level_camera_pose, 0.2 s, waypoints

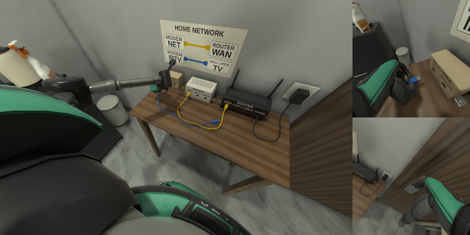R 535 3 107, 0 100 0, 48 0 88, 96, tips 15 -12 123, 21 106 124, 4 106 125, -13 107 122, -28 104 102. L -106 476 583, 21 89 40, 89 0 -46, 4, tips 18 -32 107, 18 -59 109, 6 -44 63, -10 -41 57, -22 -41 51. Base. Head 29 48. Camera 520, -4 80 60, 100 4 0
R634501277500600500548500588096t500500500i500500500m500500500r500500500l500500500 L474619396521589540589500454004t500500500i500500500m500500500r500500500l500500500 B500500500 E500500

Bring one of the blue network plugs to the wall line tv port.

L473622402521589541589500453000t500496497i501507496m500499499r499499499
